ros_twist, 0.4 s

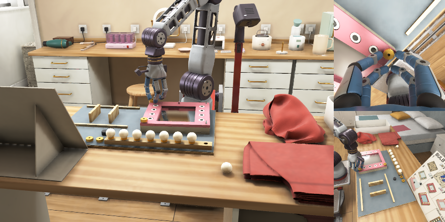R 533 -157 868, 0 0 -100, -75 -66 0, 27, tips 18 -22 147, 18 21 147, -18 10 143, -18 -9 142. Base. Camera 1786 86 1314, -92 -15 -37, -15 99 -2

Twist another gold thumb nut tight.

twist: {linear: {x: -0.013, y: -0.039, z: 0.000}, angular: {x: 0.01, y: -0.01, z: 2.17}}
gripper: {position: 0.028}
thumb: {thumb_x: 0.000, thumb_y: 0.003, thumb_z: 0.000}
index: {index_x: 0.000, index_y: -0.003, index_z: 0.000}
middle: {middle_x: 0.000, middle_y: 0.018, middle_z: 0.008}
ring: {ring_x: 0.000, ring_y: -0.023, ring_z: 0.010}
cmd_vel: {linear: {x: 0.000, y: 0.000}, angular: {z: 0.000}}
